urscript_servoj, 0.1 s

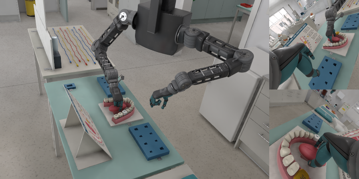R joints 16 37 -57 112 35 -52 -3, 369 -34 52, 0 0 -100, 49 87 0, 33, tips 15 14 124, 15 79 126, 6 45 63, -10 43 56. L joints 74 85 -91 125 96 -42 -29, 414 272 243, 1 -1 -100, -50 86 -1, 28, tips 15 -17 125, 15 -77 125, 7 -44 74, -10 -40 66. Torso joints 469. Base. Camera 1443 750 1082, -71 -44 -55, -58 81 9
servoj([0.2776, 0.6406, -0.9994, 1.9525, 0.6061, -0.9017, -0.0571]) # right
rq_move(168) # right
set_thumb([0.015, 0.014, 0.124]) # right
set_index([0.015, 0.079, 0.126]) # right
set_middle([0.006, 0.045, 0.063]) # right
set_ring([-0.010, 0.043, 0.056]) # right
servoj([1.2841, 1.4892, -1.5897, 2.1742, 1.6758, -0.7280, -0.4987]) # left
rq_move(180) # left
set_thumb([0.015, -0.017, 0.125]) # left
set_index([0.015, -0.077, 0.125]) # left
set_middle([0.007, -0.044, 0.074]) # left
set_ring([-0.010, -0.040, 0.066]) # left
set_torso([0.469])
set_base([0.000, 0.000, 0.0000])

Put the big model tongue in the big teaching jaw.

servoj([0.2742, 0.6374, -1.0015, 1.9421, 0.6030, -0.8921, -0.0607]) # right
rq_move(209) # right
set_thumb([0.015, 0.027, 0.122]) # right
set_index([0.017, 0.066, 0.124]) # right
rq_move(181) # left
